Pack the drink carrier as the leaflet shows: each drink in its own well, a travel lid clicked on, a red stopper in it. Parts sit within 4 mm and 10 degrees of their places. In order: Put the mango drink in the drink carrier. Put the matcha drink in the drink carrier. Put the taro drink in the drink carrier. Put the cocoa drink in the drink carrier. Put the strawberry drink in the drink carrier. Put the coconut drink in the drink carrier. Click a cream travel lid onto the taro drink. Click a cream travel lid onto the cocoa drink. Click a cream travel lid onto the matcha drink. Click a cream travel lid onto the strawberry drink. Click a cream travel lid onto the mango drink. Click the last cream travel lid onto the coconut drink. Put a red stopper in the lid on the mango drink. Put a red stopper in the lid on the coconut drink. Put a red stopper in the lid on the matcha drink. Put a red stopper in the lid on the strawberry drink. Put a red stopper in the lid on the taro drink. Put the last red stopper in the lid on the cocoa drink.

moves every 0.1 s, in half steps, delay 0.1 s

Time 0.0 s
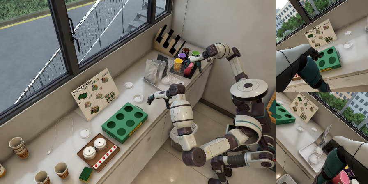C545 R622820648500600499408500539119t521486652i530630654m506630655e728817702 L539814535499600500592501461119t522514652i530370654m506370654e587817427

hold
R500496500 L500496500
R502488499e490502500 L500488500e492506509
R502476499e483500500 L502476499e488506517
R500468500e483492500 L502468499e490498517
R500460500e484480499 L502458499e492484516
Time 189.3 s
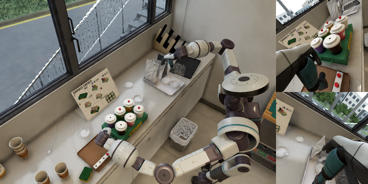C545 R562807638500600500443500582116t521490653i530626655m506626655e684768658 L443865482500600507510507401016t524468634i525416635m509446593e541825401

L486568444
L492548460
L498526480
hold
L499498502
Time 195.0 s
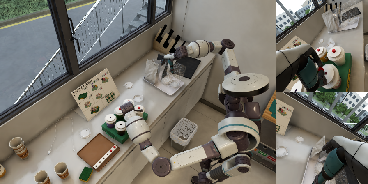C545 R562807638500600500443500582116t521490653i530626655m506626655e684768658 L483847538500600507510507401004t525460633i527428635m509445579e538826415

L501520498
L501514498
L502512501
L502512501
hold
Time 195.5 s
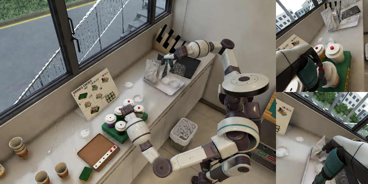C545 R562807638500600500443500582116t521490653i530626655m506626655e684768658 L483852538499600507510507401004t525460632i527428635m509445579e539828414

hold
L500502500
hold
Lt500491497i501508496
L501508498t501489496i502511495
L503514500
L502512501
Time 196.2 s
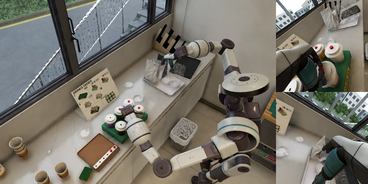C545 R562807638500600500443500582116t521490653i530626655m506626655e684768658 L483853537499600507510507401004t524460633i527428635m509445579e539829414

hold
hold
hold
L500504500t501494498i501506498
L500502500t500499500i500501500
Lt500501500i500499500
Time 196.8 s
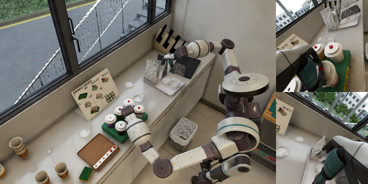C545 R562807638500600500443500582116t521490653i530626655m506626655e684768658 L483853538499600507510507401004t524460633i527428636m509445579e539829414

Lt500501500
L500502500t500501500i500498500
Lt500502500
Lt500506500i499494500m500500501
L500500500t500510501i498488500m500501506
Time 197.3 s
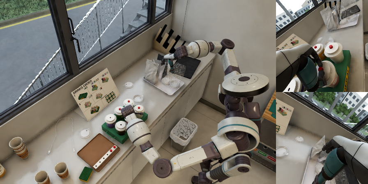C545 R562807638500600500443500582116t521490653i530626655m506626655e684768658 L483853538499600507510507401006t524462632i527426635m509445579e539829414

L500492500t501511501i498487499m500500507
L500480500i499493500m500500507
L497458495t500502500i499500500m500500507
L492442488t499496500i500503500m500501506
L483446473t499495500m500500505
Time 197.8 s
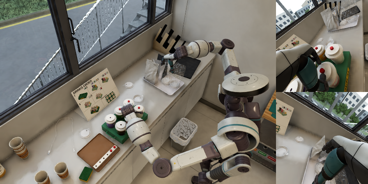C545 R562807638500600500443500582116t521490653i530626655m506626655e684768658 L483847537499600507510507401022t524473633i525414635m509445589e538826414

L475466458t500496500i500501500
L460488438e500482466
L450504422t500499500
L446512411
L447512410
